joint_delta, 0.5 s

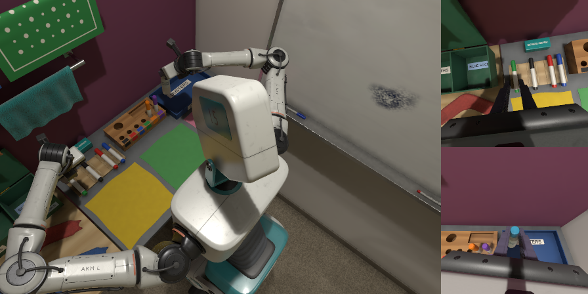R joints 118 56 -104 110 -112 73 -114, 596 -287 955, 70 -10 -71, -14 -99 0, 23. L joints 119 49 -111 102 -86 75 51, 538 250 870, 31 0 -95, 0 -100 0, 26. Torso joints 202. Base. Camera -83 300 1799, 27 -46 -85, -78 -62 8

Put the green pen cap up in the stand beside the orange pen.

R500500500500500500500477 L463466498437528506464500 B500500500
